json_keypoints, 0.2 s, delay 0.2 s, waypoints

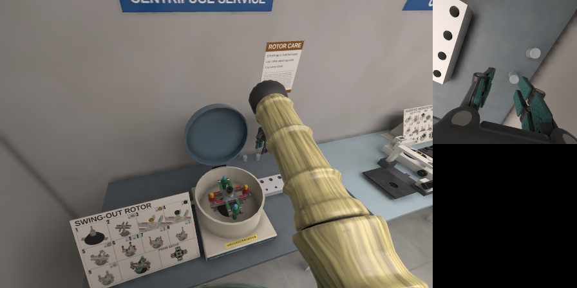R 886 -569 128, -1 1 -100, 99 17 -1, 49. Base. Camera 133 -27 854, 75 -23 -62, -29 -96 0
{"arm": {"points": [887.2, -570.2, 248.3, 852.1, -575.3, 128.5, 920.2, -563.4, 128.0]}, "base": [0.0, 0.0, 0.000]}

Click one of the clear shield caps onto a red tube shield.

{"arm": {"points": [915.1, -576.3, 203.9, 880.8, -582.0, 83.9, 948.8, -569.3, 83.8]}, "base": [0.1, 0.1, 0.001]}
